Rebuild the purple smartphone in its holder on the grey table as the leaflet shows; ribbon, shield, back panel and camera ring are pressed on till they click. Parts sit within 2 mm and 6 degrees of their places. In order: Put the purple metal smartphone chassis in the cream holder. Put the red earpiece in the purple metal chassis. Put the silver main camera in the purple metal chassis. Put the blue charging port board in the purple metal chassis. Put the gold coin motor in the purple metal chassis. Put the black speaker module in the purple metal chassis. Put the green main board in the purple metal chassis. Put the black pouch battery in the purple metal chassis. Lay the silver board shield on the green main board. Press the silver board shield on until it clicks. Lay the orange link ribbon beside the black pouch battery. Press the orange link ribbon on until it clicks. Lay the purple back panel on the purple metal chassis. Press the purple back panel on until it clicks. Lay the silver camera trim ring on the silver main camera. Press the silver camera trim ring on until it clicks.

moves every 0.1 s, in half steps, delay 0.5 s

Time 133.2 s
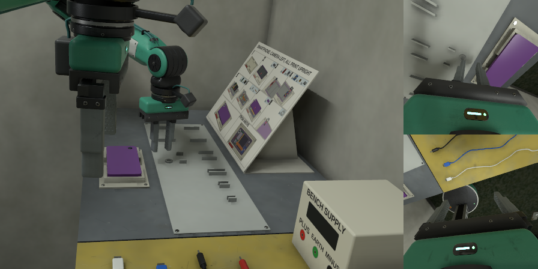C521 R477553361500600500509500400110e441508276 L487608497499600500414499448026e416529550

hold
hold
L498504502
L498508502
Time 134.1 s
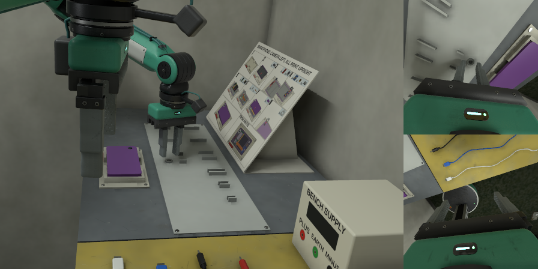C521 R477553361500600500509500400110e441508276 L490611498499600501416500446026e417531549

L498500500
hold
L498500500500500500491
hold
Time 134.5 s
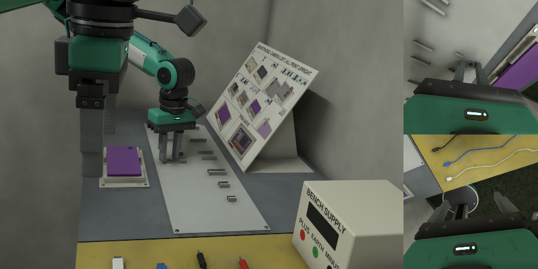C521 R477553361500600500509500400110e441508276 L490614498499600501416500446026e417532548

hold
hold
L498492500
L498484500e506488505
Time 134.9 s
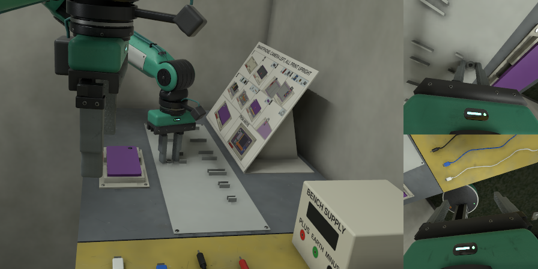C521 R477553361500600500509500400110e441508276 L490615498499600501416500446018e417532548

L492472501
L482462502
L461462506
L441466509
L426478512
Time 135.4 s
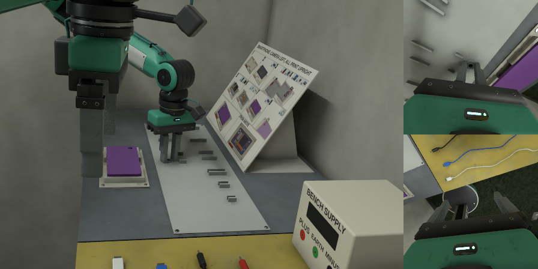C521 R477553361500600500509500400110e441508276 L490613498499600501416500446018e417531548

L422488511
L431498508500500500500
L445504506
L461508504
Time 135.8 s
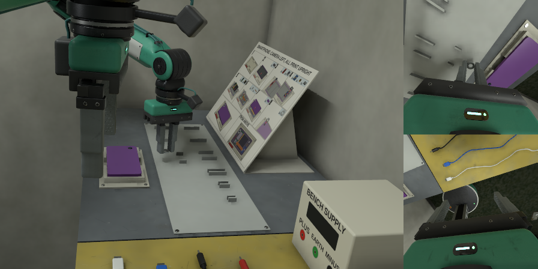C521 R477553361500600500509500400110e441508276 L484607499499600501416500446018e412527554

L473510503
L486510502
L494510501
L498506500
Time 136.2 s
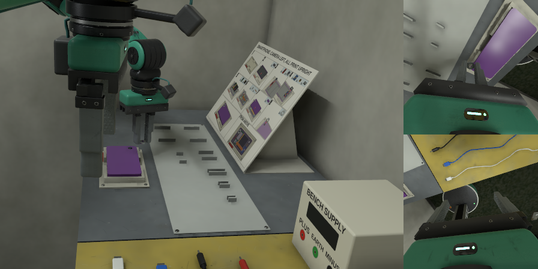C521 R477553361500600500509500400110e441508276 L470605501500600501416500446018e403523560

hold
hold
L500500498
L500502496
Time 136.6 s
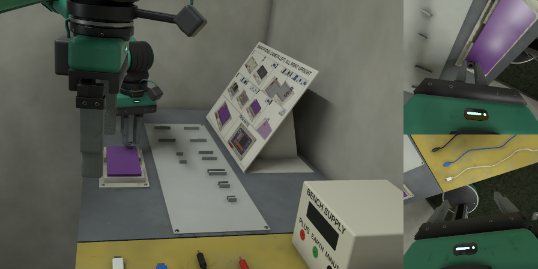C521 R477553361500600500509500400110e441508276 L465607502500600501416500446018e401523561

L500504496
L498504498
L498502500
hold
hold
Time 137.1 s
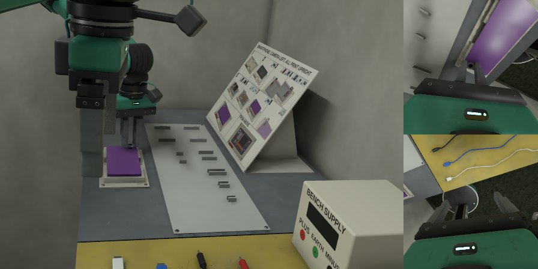C521 R477553361500600500509500400110e441508276 L465608501500600501416500446018e401523560

hold
L500500502
hold
hold
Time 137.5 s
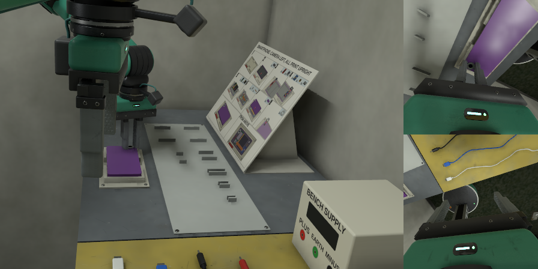C521 R477553361500600500509500400110e441508276 L465609501500600501416500446018e401524560

hold
L498500500500500500505
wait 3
L498494500
L498490500
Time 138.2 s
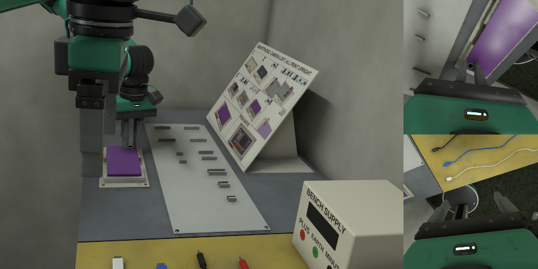C521 R477553361500600500509500400110e441508276 L465609501499600501416500446021e401524560

L498490500
L498494502
L498498502500500500486
L498502500
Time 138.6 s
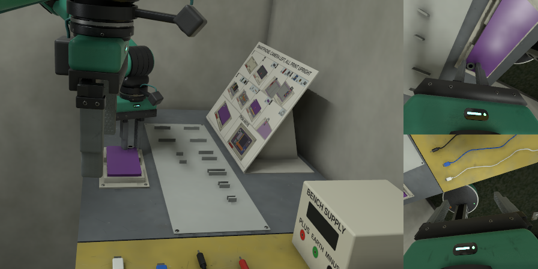C521 R477553361500600500509500400110e441508276 L465609501499600501416500446023e401524560

L496506498
L496510500
L498512500
L498516500
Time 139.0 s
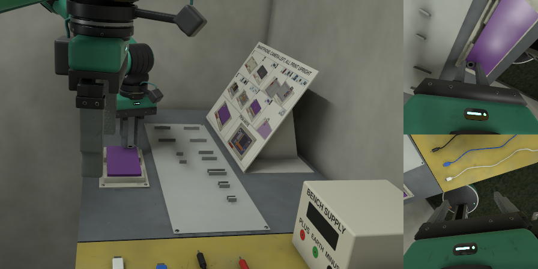C521 R477553361500600500509500400110e441508276 L465608502499600501416500446011e401523560

L498518500
hold
hold
L498510502
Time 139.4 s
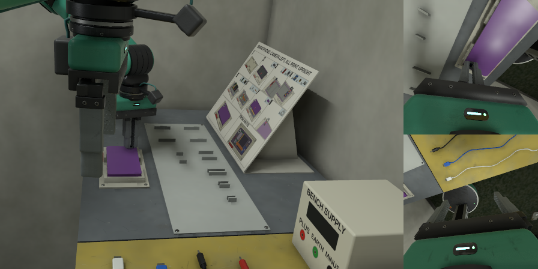C521 R476553361500600500509500400110e441508276 L465609501500600501416500446008e401523560

L498502502
L498486502
L496466502
L496442502
L494428501500500500533
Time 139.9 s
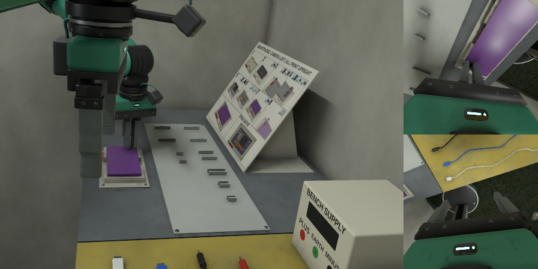C521 R477553361500600500509500400110e441508276 L465609501499600501416500446008e401524560

L491418507
L490414515500500500540
L486430521500500500540
L484452520
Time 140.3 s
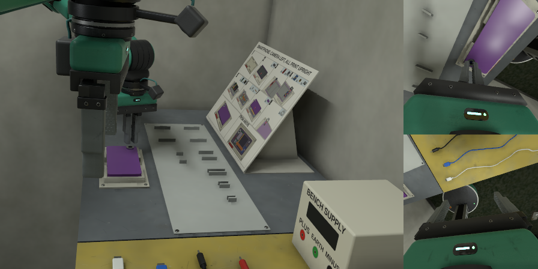C521 R477553361500600500509500400110e441508276 L465603502499600501416500446008e400521562

L486476517
L493490509
hold
hold
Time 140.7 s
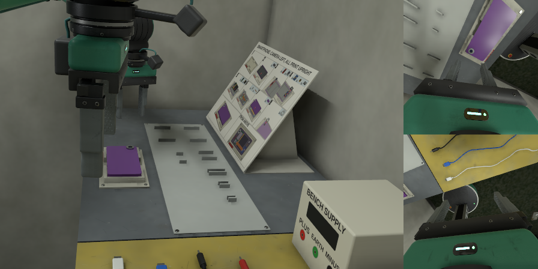C521 R477553361500600500509500400110e441508276 L463586504500600501416500446069e397512567

hold
hold
hold
hold
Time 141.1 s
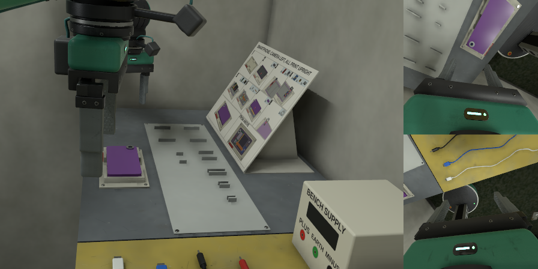C521 R477553361500600500509500400110e441508276 L462583507499600500416500446069e395509568

hold
hold
hold
hold
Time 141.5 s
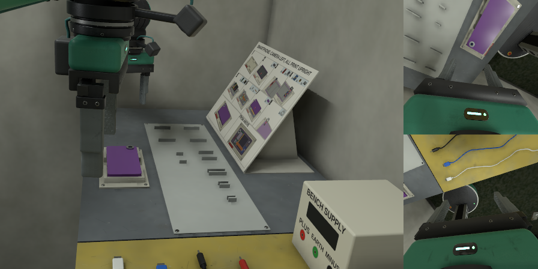C521 R477553361500600500509500400110e441508276 L462583507499600500416500446069e395509568

hold
hold
hold
hold
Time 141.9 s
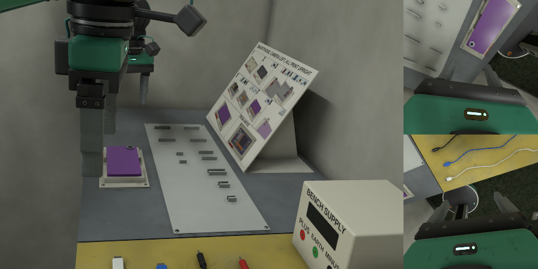C521 R477553361500600500509500400110e441508276 L462583507499600500416500446069e395509568

done
